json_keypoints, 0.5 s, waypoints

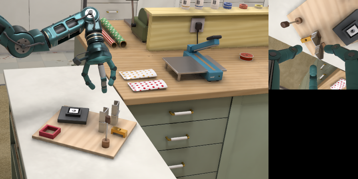R 596 135 198, 19 -7 -98, -14 98 -10, 57, tips 0 -37 152, 32 18 152, -32 18 152. Base. Camera 524 -1317 877, 12 90 -43, 99 -9 9
{"arm": {"points": [573.2, 143.5, 315.6, 601.6, 96.6, 202.2, 590.8, 172.5, 194.2], "thumb": [0.0, -36.9, 152.2], "index": [31.9, 18.4, 152.5], "middle": [-32.0, 18.5, 152.5]}, "base": [0.0, 0.0, 0.000]}

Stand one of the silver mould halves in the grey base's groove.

{"arm": {"points": [575.0, 147.2, 213.8, 601.6, 100.1, 99.9, 592.7, 176.7, 92.5], "thumb": [0.0, -37.1, 152.3], "index": [32.2, 18.6, 152.6], "middle": [-32.3, 18.6, 152.5]}, "base": [0.1, 0.0, 0.000]}
